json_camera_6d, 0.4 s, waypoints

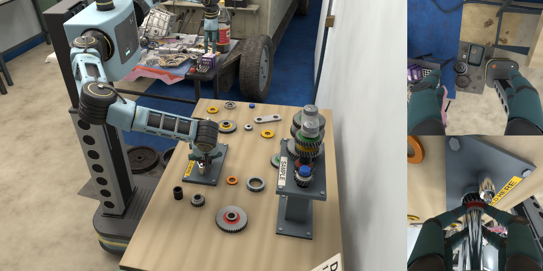R 3 59 1195, -2 28 96, -99 10 -5, 27, tips 18 -21 130, 19 22 130, -19 7 126, -19 -6 126. L 42 -435 1685, 5 80 60, -19 60 -78, 112, tips 19 66 131, 19 -66 131, -19 -66 131, -19 66 131. Base. Camera 828, -5 -80 -60
{"right": {"position": [0.003, 0.059, 1.195], "rotation": [0.108, 0.954, -0.279, -0.994, 0.098, -0.050], "gripper": 0.027, "thumb": [0.018, -0.021, 0.130], "index": [0.019, 0.022, 0.130], "middle": [-0.019, 0.007, 0.126], "ring": [-0.019, -0.006, 0.126]}, "left": {"position": [0.042, -0.435, 1.685], "rotation": [0.981, 0.072, -0.178, -0.186, 0.597, -0.781], "gripper": 0.112, "thumb": [0.019, 0.066, 0.131], "index": [0.019, -0.066, 0.131], "middle": [-0.019, -0.066, 0.131], "ring": [-0.019, 0.066, 0.131]}, "base": [0.000, 0.000, 0.000]}

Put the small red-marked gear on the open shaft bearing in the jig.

{"right": {"position": [0.002, 0.071, 1.203], "rotation": [0.112, 0.953, -0.282, -0.993, 0.099, -0.060], "gripper": 0.011, "thumb": [0.019, -0.011, 0.127], "index": [0.019, 0.004, 0.125], "middle": [-0.019, 0.006, 0.126], "ring": [-0.019, -0.005, 0.126]}, "left": {"position": [0.044, -0.434, 1.684], "rotation": [0.982, 0.074, -0.176, -0.185, 0.597, -0.781], "gripper": 0.112, "thumb": [0.019, 0.066, 0.131], "index": [0.019, -0.066, 0.131], "middle": [-0.019, -0.066, 0.131], "ring": [-0.019, 0.066, 0.131]}, "base": [0.000, -0.001, 0.001]}
